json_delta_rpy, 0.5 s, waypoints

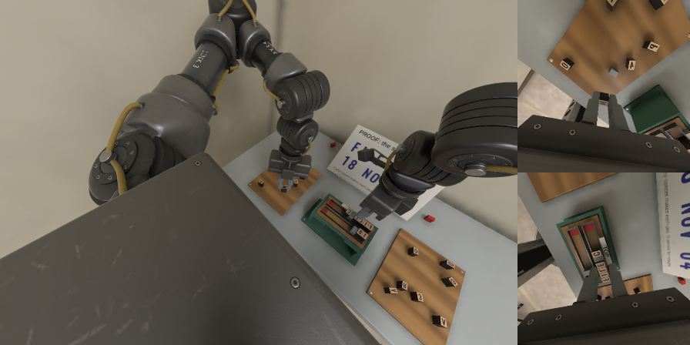R 422 22 135, 0 0 -100, 100 0 0, 21. L 349 230 81, -9 -7 -99, 60 -80 0, 17. Base. Camera 96 59 550, 38 45 -81, 77 -64 0

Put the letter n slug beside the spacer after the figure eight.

{"right": {"position": {"x": 38.1, "y": -134.6, "z": -20.2}, "rotation": {"roll": -0.3, "pitch": 0.1, "yaw": -49.1}}, "left": {"position": {"x": 17.4, "y": -92.9, "z": 57.9}, "rotation": {"roll": 0.5, "pitch": 0.3, "yaw": 19.1}, "grip": 0.00}}
